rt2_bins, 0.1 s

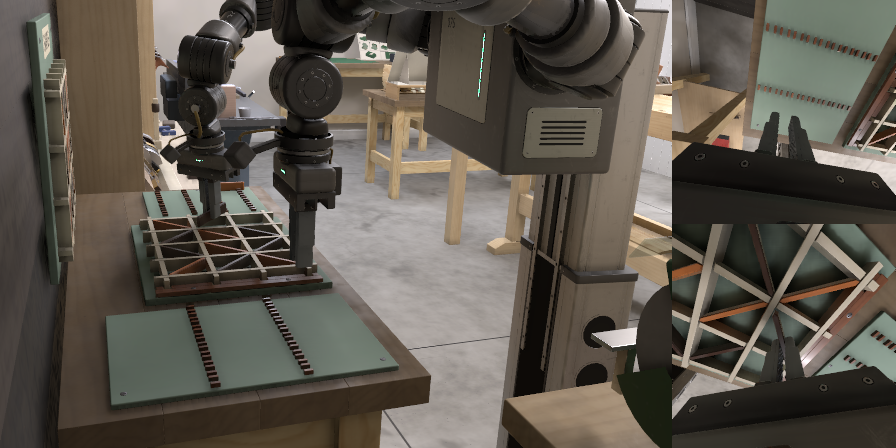R 526 -225 46, -6 -7 -100, 78 -62 0, 6. L 435 273 135, 0 0 -100, 12 -99 0, 15. Camera 574 1086 437, -21 -93 -30, -98 21 4

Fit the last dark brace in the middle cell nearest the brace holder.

0 129 128 126 129 126 130 255 128 128 128 128 128 128 220
